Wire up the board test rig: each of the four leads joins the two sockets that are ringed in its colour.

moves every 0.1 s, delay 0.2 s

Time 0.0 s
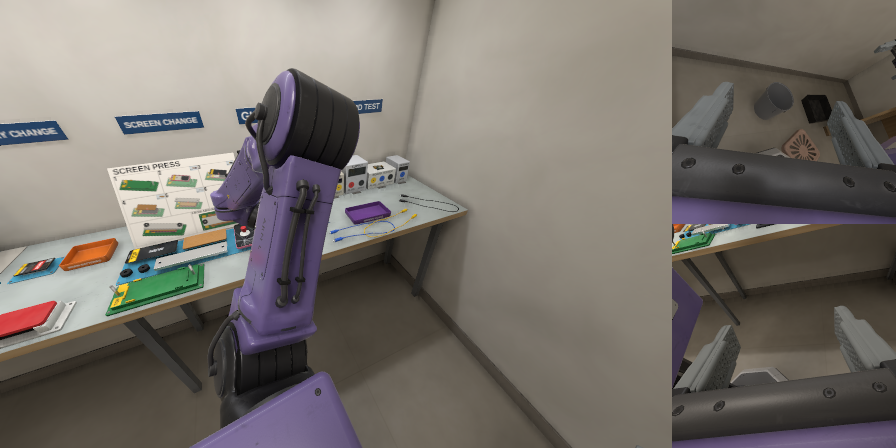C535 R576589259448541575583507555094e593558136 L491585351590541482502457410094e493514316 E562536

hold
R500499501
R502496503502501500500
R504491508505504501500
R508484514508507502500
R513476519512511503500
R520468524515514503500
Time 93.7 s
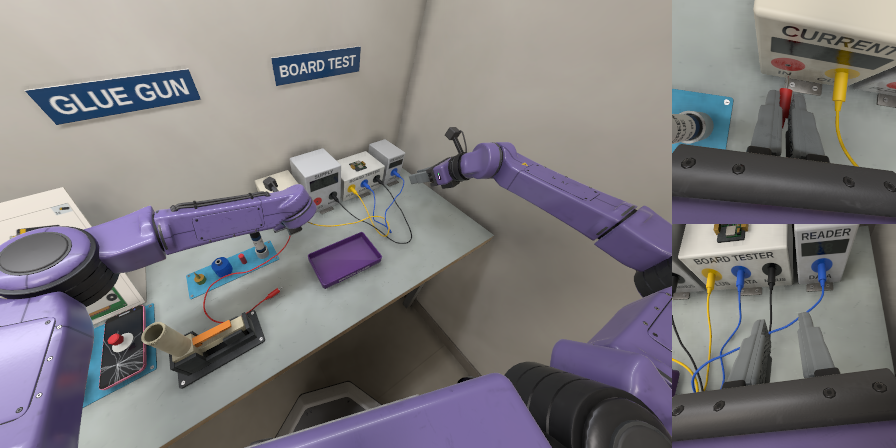C548 R562604397452564560578500563029e624568289 L462624365470581551586500551011e412563288 E487548

L493500511
L493500511
L492500513
L491501515
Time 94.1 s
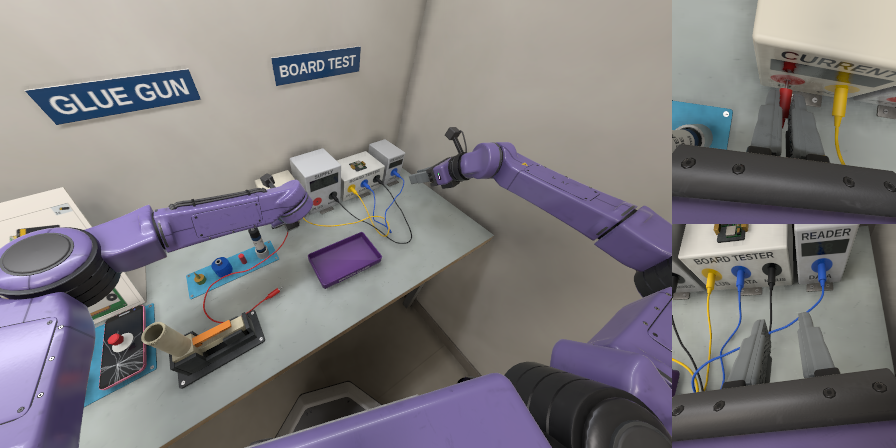C547 R562604397452564560578499563029e624568289 L460624368470581550586500552011e412564289 E487548

L490501517
L490501516
L492501512
L495500508
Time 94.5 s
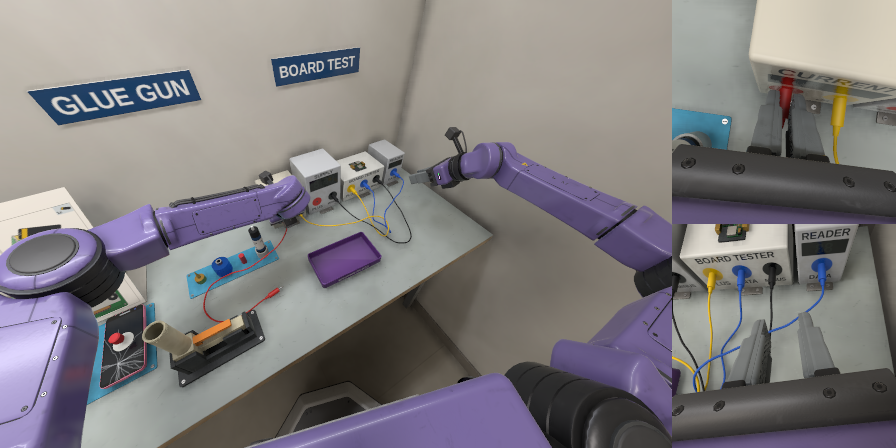C547 R561604398452564560578499563029e623568290 L459624371470582548586500552011e413565290 E487548

L497500504
L499500501
L501500498
hold
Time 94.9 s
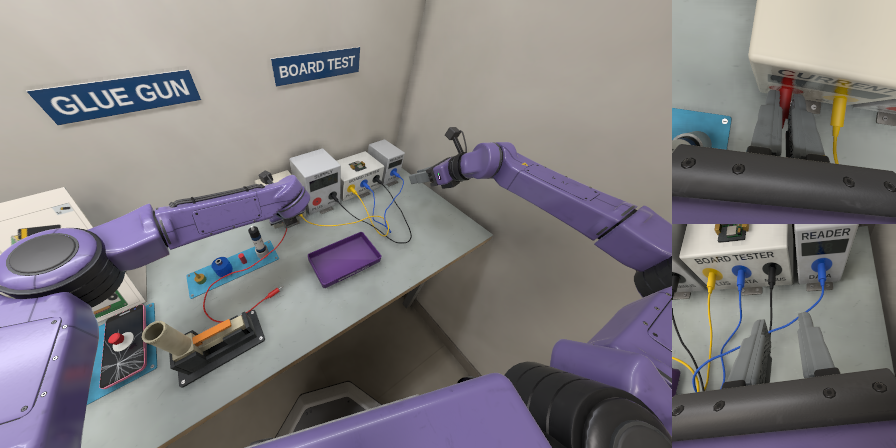C547 R562604397452564560578499563029e624568289 L459624370470582549586500552011e413564289 E487548

hold
hold
hold
L500500499499500500519
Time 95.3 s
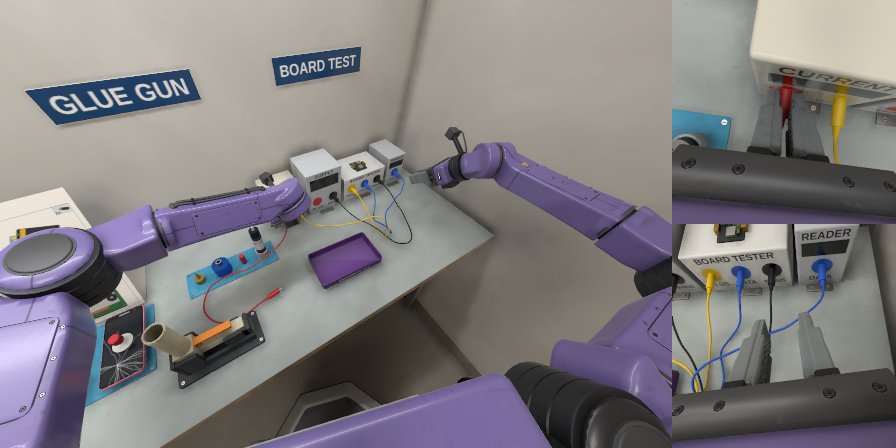C548 R562604397452564560578500563029e624568288 L459624370470581551586500552011e413564288 E487548

L500500500
hold
L499499501
hold
hold
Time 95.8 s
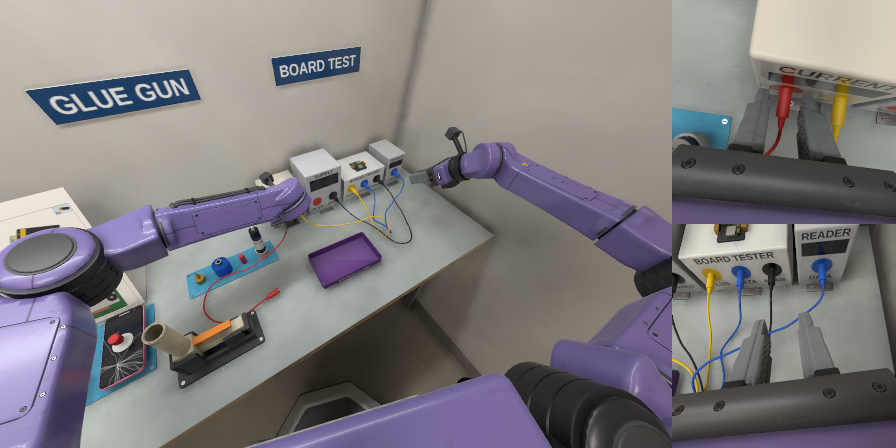C547 R562604397452564560578500563029e624568289 L459624370470581550586500552030e413564289 E487548

hold
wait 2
L504491494501503500500
L508482488501507500500
L512472481501513500500
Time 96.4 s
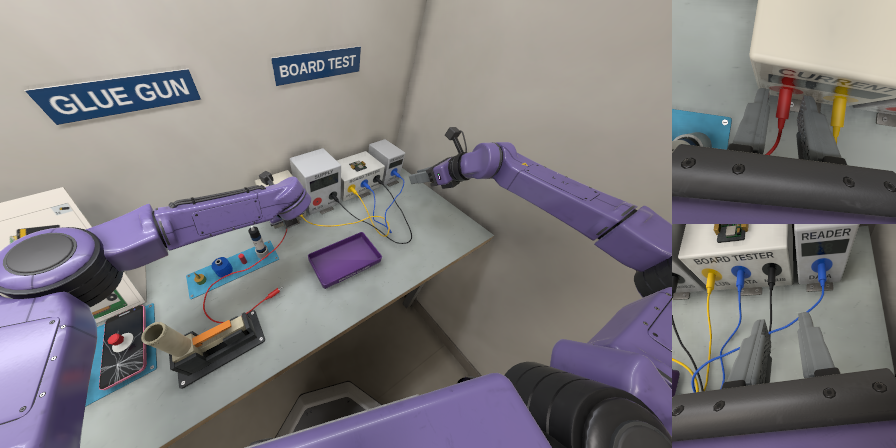C548 R562604397452564560578500563029e624568288 L459624370470581550586500552030e413564288 E487548

L515470476501518501500
L514477476501522501500
L512487478502524501500
L509496481502525500500
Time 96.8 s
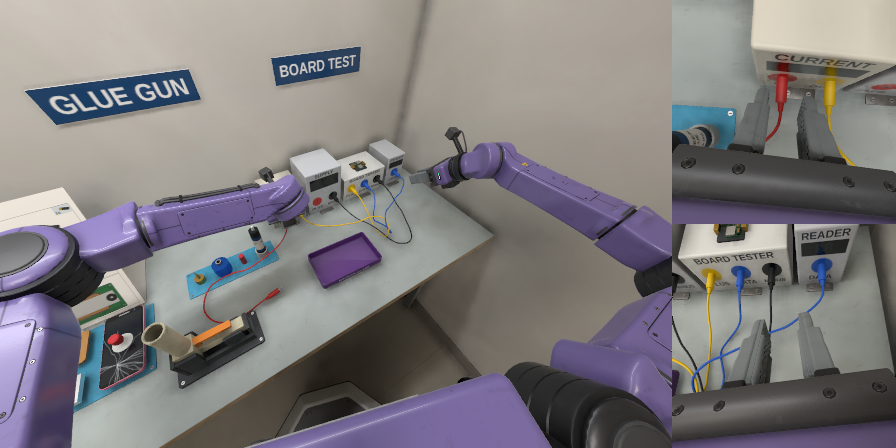C547 R562604397452564560578500563029e624568289 L463616364477580555592500539030e407559285 E487548

L508500482502525500500
L508501482501525500500
L508502482501525500500
L509502481501525500500
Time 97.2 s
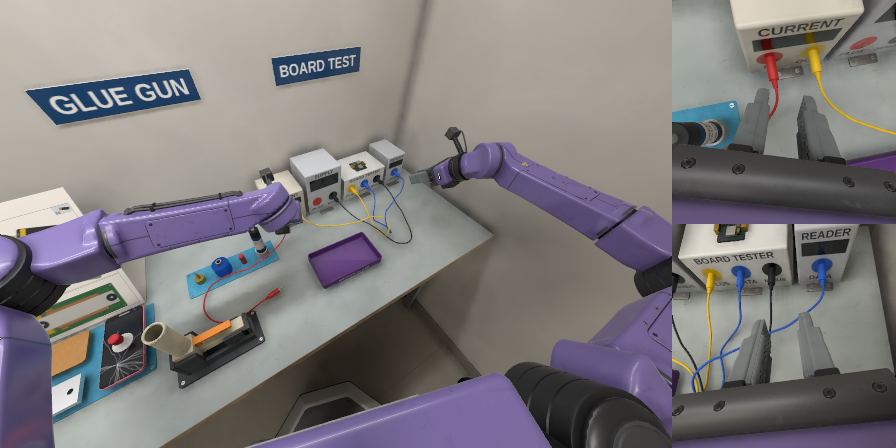C548 R562604397452564560578500563029e624568288 L466614358492579561599500512030e399560279 E487548

L508502481502526499500
L508502481502526499500
L508502481502525499500
L508502481502525499500
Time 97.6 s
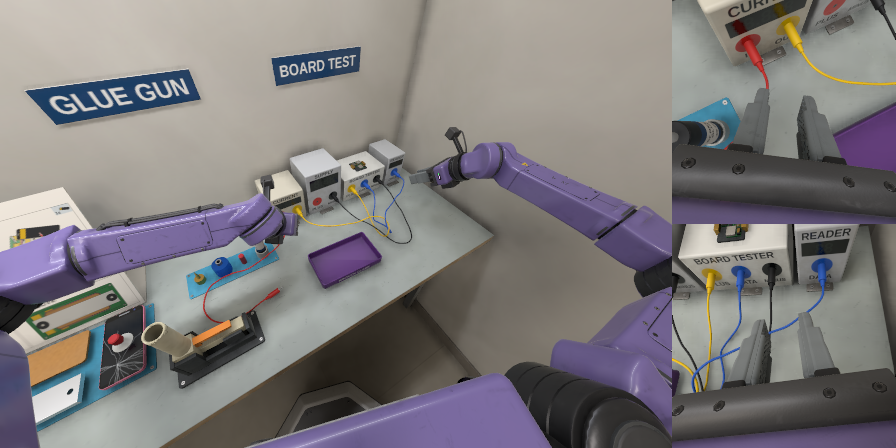C548 R562604397452564560578500563029e624568288 L469614352510578562599500484030e391563274 E487548

L509502480502525499500
L508501480501525499500
L508502480501525499500
L508502479501525499500
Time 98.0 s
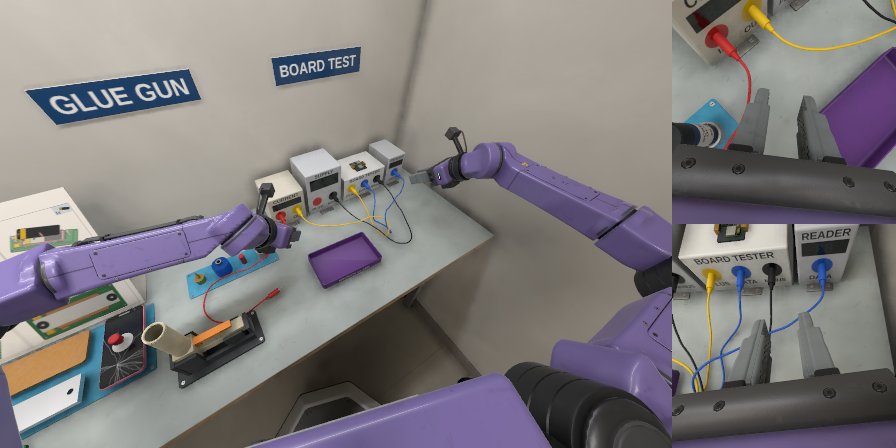C548 R562604397452564560578500563029e624568288 L472615346527577558591500458030e386565268 E487548

L508502479501525499500e488510486
L507501479502525498500
L507501479501525498500
L505502478501525498500
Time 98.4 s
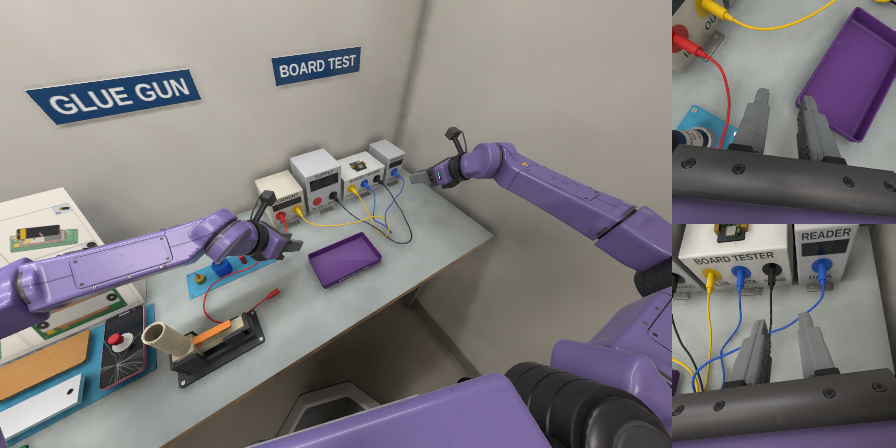C548 R562604397452564560578500563029e624568289 L474616339543576549576500434030e382568263 E487548

L500502477501525498500
L490504472501526498500
L478505468501526498500
L463507464501524498500
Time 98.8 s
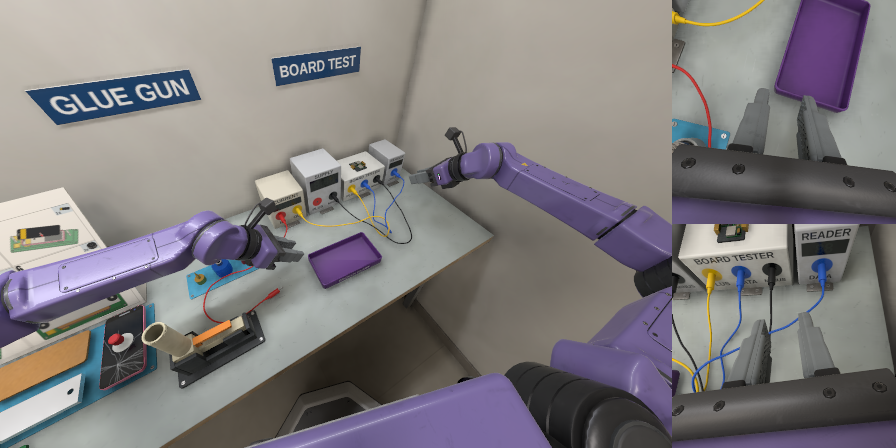C548 R562605397452564560578500563029e624568288 L475617332556574537555500416030e378571259 E487548

L452508461501523499500
L448512462501521499500
L452515465500520499500
L466520474499516499500
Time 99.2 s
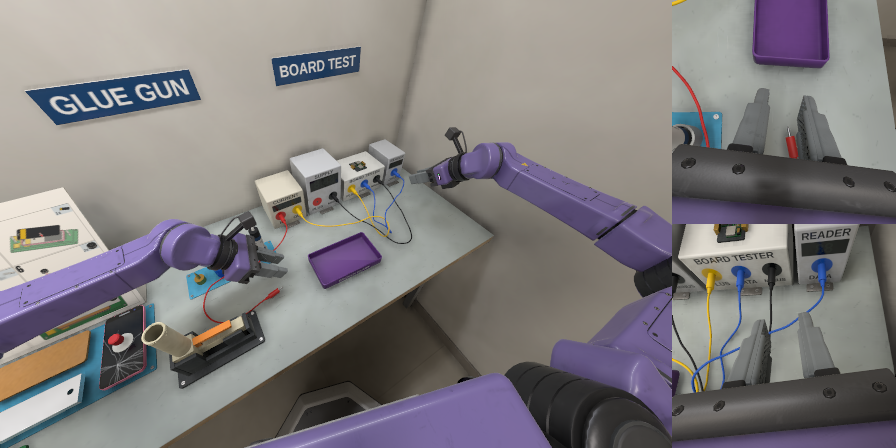C548 R562604397452564560578500563029e624568289 L464619321565573522531500405030e372574244 E487548

L482522484499512499500
L493518492
L498511497500504500500
hold
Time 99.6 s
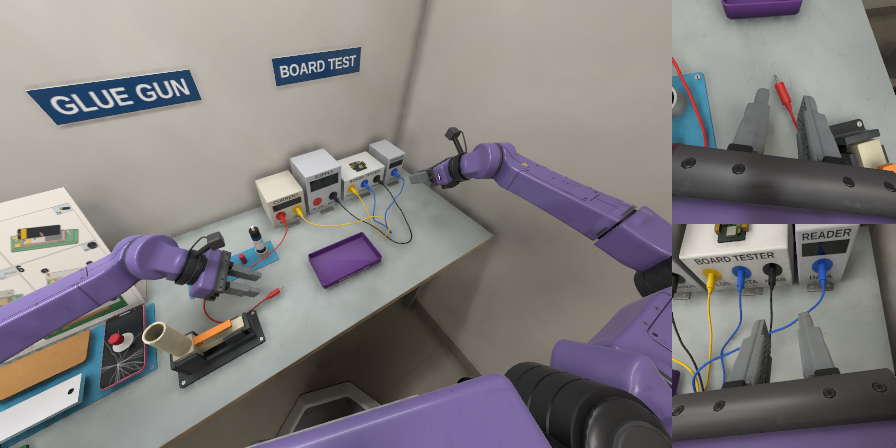C547 R562604397452564560578499563029e624568289 L454625313569572510515500401030e370576237 E487548

hold
hold
hold
L507503501
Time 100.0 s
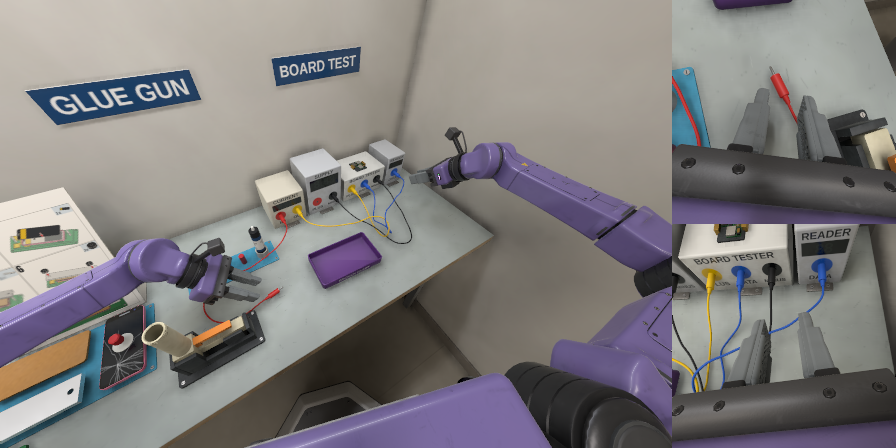C547 R562604397452564560578499563029e624568289 L454626312569572509513500401030e370576238 E487548

L513507501
L519513502
L521516502
L518517502
L513516501
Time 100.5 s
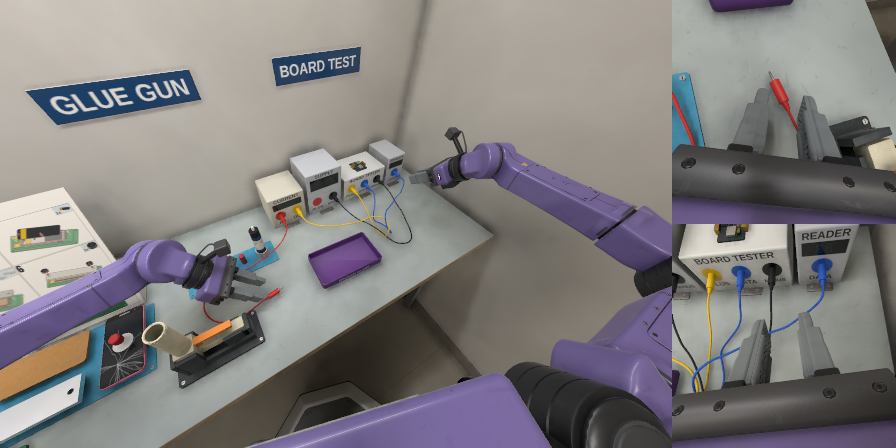C547 R562604397452564560578499563029e624568289 L458629313569572509512500401030e371577242 E487548

L507512501
L503508500
hold
hold
